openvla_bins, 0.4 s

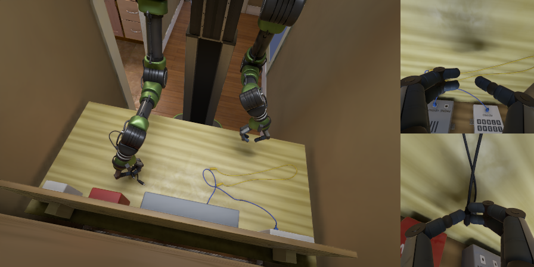R -307 178 908, -1 58 81, 79 -49 36, 5, tips 0 -12 128, 12 10 130, -12 10 130. L 237 33 942, -13 68 72, 98 20 0, 24, tips 0 21 130, 12 -20 131, -12 -20 131. Base. Camera 955, 10 -49 -87

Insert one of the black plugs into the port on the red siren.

116 133 115 119 170 204 0 128 128 128 128 128 128 128 128 128 128 128 128 128 128 128 49 128 128 128 128 128 128 128 128 128 128 128 128
